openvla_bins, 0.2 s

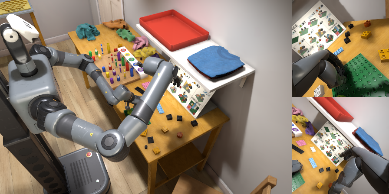R 94 -48 1024, -1 69 72, 73 -49 48, 96, tips 17 -13 122, 29 106 123, 6 107 125, -18 107 121. L -33 89 1316, 0 68 73, -93 27 -25, 24, tips 16 -26 123, 25 -66 125, 6 -66 125, -14 -43 56. Base. Camera 1045, 1 -69 -72

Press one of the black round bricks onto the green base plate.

128 128 128 128 128 128 255 128 128 128 128 128 128 128 128 128 128 128 128 130 130 126 128 128 128 22 128 128 128 128 128 128 128 128 128 128 128 128 128 128 128
